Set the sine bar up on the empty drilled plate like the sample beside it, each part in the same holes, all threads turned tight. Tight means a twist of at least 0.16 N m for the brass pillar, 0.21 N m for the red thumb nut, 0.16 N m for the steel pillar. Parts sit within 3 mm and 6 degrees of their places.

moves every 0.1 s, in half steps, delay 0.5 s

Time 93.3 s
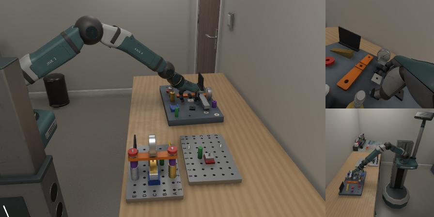C528 R530638535501594535600498504030t515515624i515578625m506543574e435543480

Rt500505500i500495500
Rt500505500i500494500
Rt500505500i500494500
Ri500494500
Rt499505500i500494500
Rt499505500i500494500
Rt499506500i500494500
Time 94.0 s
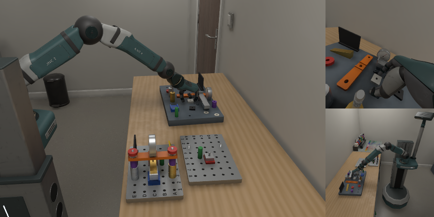C528 R530638535501594535600498504025t515518625i515574625m506543574e435543480

Rt500502499i500498499
Rt500505498i501495498
Rt500509497i501491497m500500497
Rt501512497i502489497
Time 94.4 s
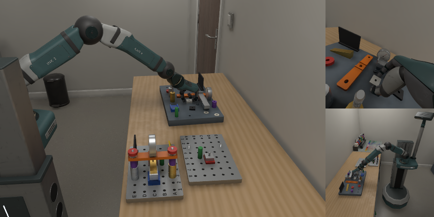C528 R530638535501594535600498504017t516523625i515567626m506543574e435543480

Rt500508499i501493499m500500497
R500502500t500505499i501496499m500500497
Rm500500497
Ri500494498m500500497
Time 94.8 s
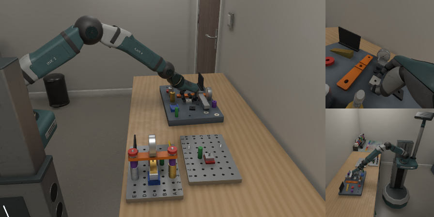C528 R530638535501594535600498504014t515525625i515564625m506543574e435543480

Ri500494499m500500497
Rt501506499m500501498
Rt500507499i501492498m500501498
Rt500508499i501491498m500501498
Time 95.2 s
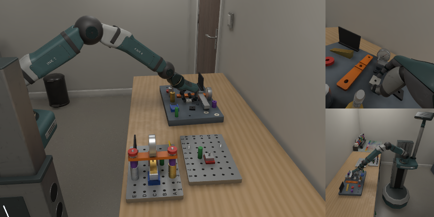C528 R530638535501594535600498504013t515526624i515564626m507543570e435543480

Rt501509498i502490497m500500498
Rt501510498i502490497m500500498
Rt501511498i502489497
Rm500501499
hold
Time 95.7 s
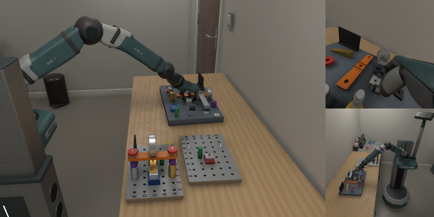C528 R530638535501594535600498504014t515526624i515564625m507544566e435543480

hold
R500494500
R500486500
R500478500t501509498i501491498m500500499
R500476500t500506499i500494499
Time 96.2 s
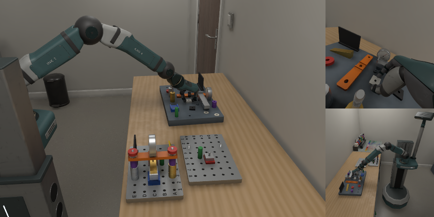C528 R530638535501594535600498504013t516526624i516564625m507545563e435543480

R500478500t500504499i500495499m500499501
R500482500m500499503
R500488500
Rm500500502
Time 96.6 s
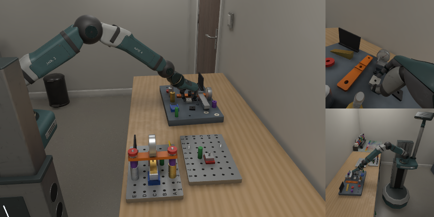C528 R530636535501594535600498504014t515526625i516564625m507545563e434542479

hold
hold
hold
Rt501506499i501494498
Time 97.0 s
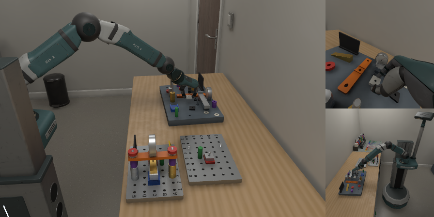C528 R530632535501594535600498504014t515525624i515564626m507544565e433540479

R502494511501500499500
R503486524501498499500
R502478538501496499500
R503474546501496499500
R503476540501496499500
R502482530501498499500
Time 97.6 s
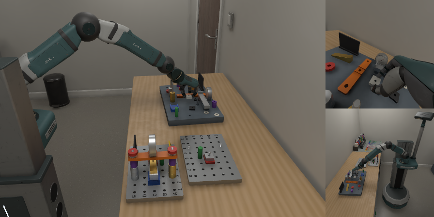C528 R530632535501594535600498504014t515525624i515564626m507544566e433539479

R499490517
hold
hold
R500500500500500500500
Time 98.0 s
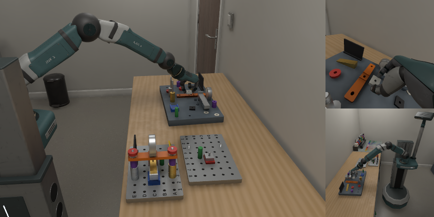C528 R531628542501593536600497506014t516525624i515564625m507544566e433541481

hold
B496500500
B488500500
B479500500
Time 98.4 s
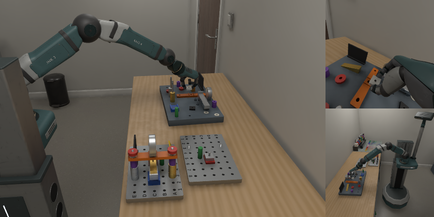C528 R531625546501593537600496507014t516525624i515564625m507544566e432541482

B471500500
B463500500
B456500500
B449500500
B443500500
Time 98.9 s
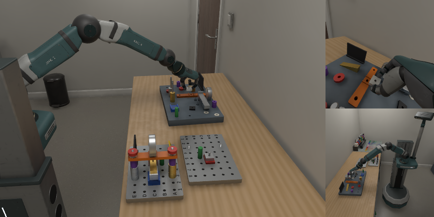C528 R531626543501593537600496507014t516525624i515564625m507544566e433541480

B437500500
B434500500
B431500500
B429500500
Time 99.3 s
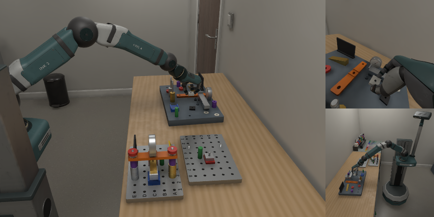C528 R532626527501593537600496507014t516525624i515564625m507544566e433541466

B427500500
B428500500
B429500501
B431500501
